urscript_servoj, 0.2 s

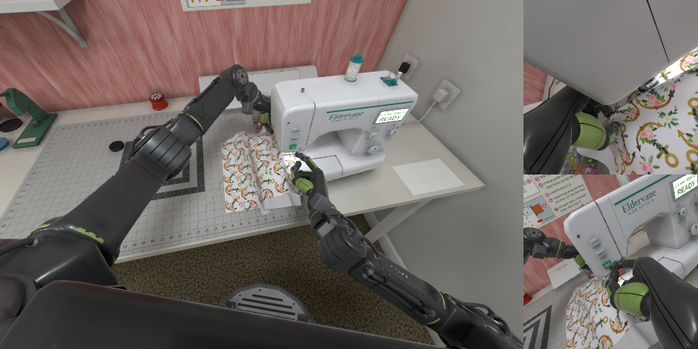R joints 17 32 -58 136 -26 -63 123, 413 -8 159, 49 77 -41, 87 -48 14, 0, tips 32 78 95, 29 110 122, 5 40 64, -10 37 59, -22 37 55. L joints 69 8 -46 38 77 -70 -55, 649 55 98, 2 -4 -100, -34 94 -5, 0, tips 19 -45 122, 18 -59 124, 6 -45 62, -10 -43 56, -22 -42 51. Torso joints 370. Base. Head 8 53. Camera 96 10 580, 59 9 -80, 15 -99 0
servoj([0.2927, 0.5624, -1.0040, 2.3655, -0.4493, -1.1064, 2.1529]) # right
rq_move(255) # right
set_thumb([0.032, 0.078, 0.095]) # right
set_index([0.029, 0.110, 0.122]) # right
set_middle([0.005, 0.040, 0.064]) # right
set_ring([-0.010, 0.037, 0.059]) # right
set_little([-0.022, 0.037, 0.055]) # right
servoj([1.1998, 0.1449, -0.8075, 0.6691, 1.3415, -1.2273, -0.9583]) # left
rq_move(255) # left
set_thumb([0.019, -0.045, 0.122]) # left
set_index([0.018, -0.059, 0.124]) # left
set_middle([0.006, -0.045, 0.062]) # left
set_ring([-0.010, -0.043, 0.056]) # left
set_little([-0.022, -0.042, 0.051]) # left
set_torso([0.370])
set_base([0.000, 0.000, 0.0000])
set_head([0.1471, 0.9280])

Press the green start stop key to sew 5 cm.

servoj([0.3070, 0.5480, -0.9937, 2.3312, -0.4327, -1.0855, 2.1578]) # right
servoj([1.2006, 0.1438, -0.8073, 0.6661, 1.3418, -1.2272, -0.9601]) # left
set_thumb([0.018, -0.061, 0.114]) # left
set_index([0.020, -0.040, 0.116]) # left
set_middle([0.006, -0.045, 0.063]) # left
set_ring([-0.010, -0.044, 0.055]) # left
set_little([-0.021, -0.041, 0.052]) # left
set_base([0.000, 0.000, -0.0002])
set_head([0.1448, 0.9272])
